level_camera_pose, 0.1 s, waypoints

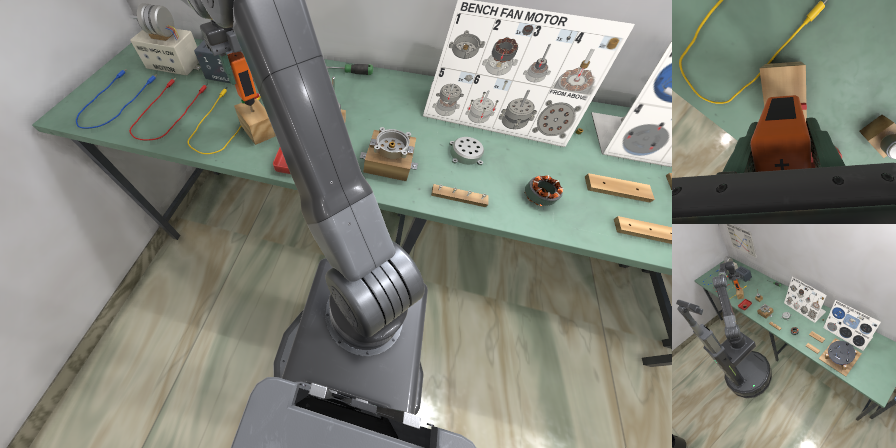R -239 433 704, 0 100 0, 82 1 57, 45. Base. Camera 1432, 0 86 52, 100 0 0
R440608426500600500582501557045 B500500500

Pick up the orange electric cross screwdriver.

R440608426500600500582501557032 B500501500
